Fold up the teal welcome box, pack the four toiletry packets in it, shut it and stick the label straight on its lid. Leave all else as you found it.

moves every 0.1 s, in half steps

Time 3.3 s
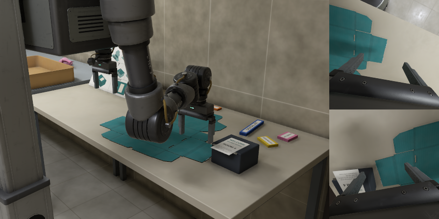C519 R527621520500600500424500565110e490579453 L436603608500600500424500565110e382508612

R500500500500500500460 L500500500500500500460
R502486502505500495460 L500500500500500500460
R505464505514500488460 L500500500500500500460
R507444509523500481500 L500500498500500500460
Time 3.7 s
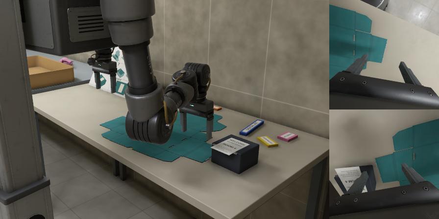C519 R528617521505600506424500565087e491579451 L436603608500600500424500565082e382508612

R507438509525500478460 L500498498500500500460
R509438509525500478460 L500498498500500500460
R509438509525500478460 L500498500500500500460
R507454507520500485460 L500500502500500500460
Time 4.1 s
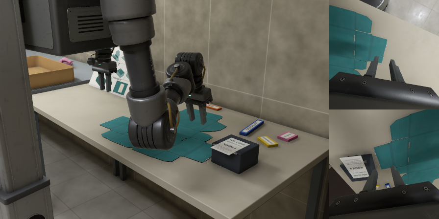C519 R529605523520596522424501565030e493580443 L436603608500600500424500565024e382508612

R503474504511500492463 L500500502500500500469
R500494502 L500500500
hold
hold
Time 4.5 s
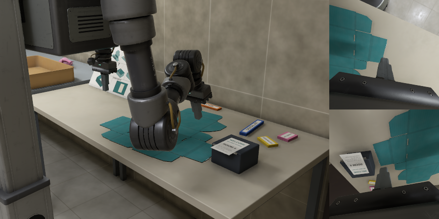C519 R530603523521595525424500565000e494580442 L436603608500600500424500565000e382508612

B500500499
B503500492
B507500479
R502500500 L504500501 B512500465
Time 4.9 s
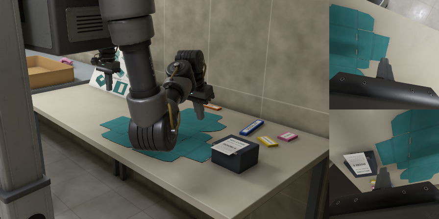C519 R532603520522595524426500568000e494580441 L442603608500600500426500568000e386508614

R506502499 L508502501 B517499452
R506502497500500500500 B522499440
B524499433
B526498426
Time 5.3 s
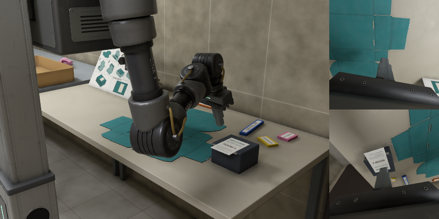C519 R548603505526595520440500580000e495580434 L475603608500600500439500580000e417509623

R500500498 L502498498 B527498423
L502498498 B527498424
B526498428
B524498432
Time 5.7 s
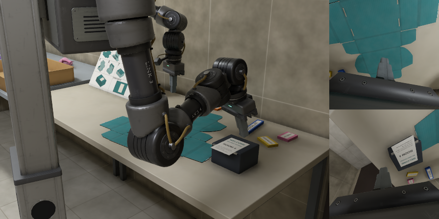C519 R562603483530595513459500591000e495580425 L514603599500600500459500591000e461509626

B521499440
B517499452
R496498501 L494498501 B514499462
B509499475
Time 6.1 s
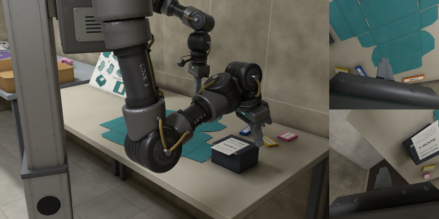C519 R568603468531595509472500596000e493580420 L536603590500600500471500596000e491509624

R498498502 B503500489
R499498504 L494500503 B493500494
B481500489
B467500478
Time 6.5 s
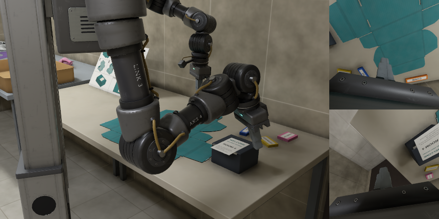C519 R564604465531595508474500597000e490580418 L535604587499600500474500597000e492509622

R493496493 L495494495 B455501468
B446502462
B439502458
B436502458
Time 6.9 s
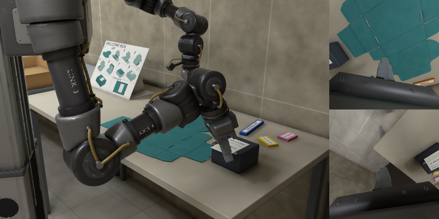C519 R538603445532595505485500599000e462580408 L523603570500600500485500599000e486509611

L498500502 B436502458
B438502458
B444502462
B454502469
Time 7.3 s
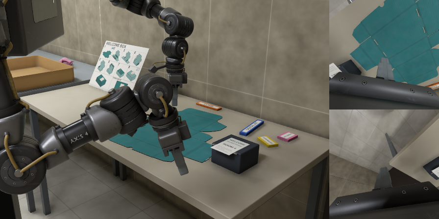C519 R509603428533594501497500600000e428580401 L508603555500600500496500600000e476509599

B465501478
R507502503 L505504503 B478501488
hold
B500500508
